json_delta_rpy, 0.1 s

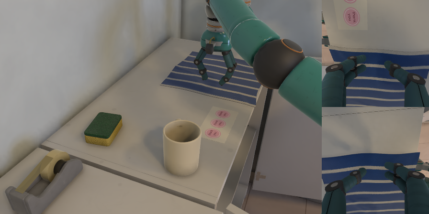R 581 -338 878, -2 0 -100, -100 3 2, 38, tips 0 -28 146, 12 27 147, -12 28 147. L 588 -85 877, -2 0 -100, 100 -3 -2, 38, tips 0 28 146, 12 -27 146, -12 -27 146. Camera 379 724 1307, 36 -76 -55, -91 -42 -1

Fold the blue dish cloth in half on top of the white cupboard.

{"right": {"position": {"x": 6.1, "y": -0.9, "z": 0.4}}, "left": {"position": {"x": 6.1, "y": 0.0, "z": 0.2}, "grip": 0.31}}
